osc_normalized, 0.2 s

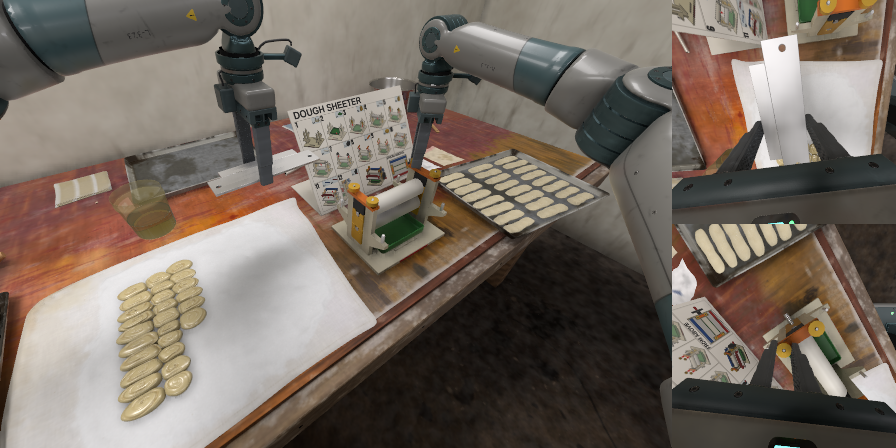R 756 -207 181, 0 0 -100, -99 15 0, 24. L 614 159 239, 2 7 -100, -81 -59 -6, 73. Base. Head 0 42. Camera 139 0 517, 74 0 -67, 0 -100 0

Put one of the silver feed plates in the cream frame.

[-0.002, 0.000, 0.000, 0.002, -0.001, -0.672, 1.00, 0.000, 0.000, 0.000, 0.000, 0.000, 0.000, 0.01, 0.000, 0.000, 0.000, 0.000, 0.000]
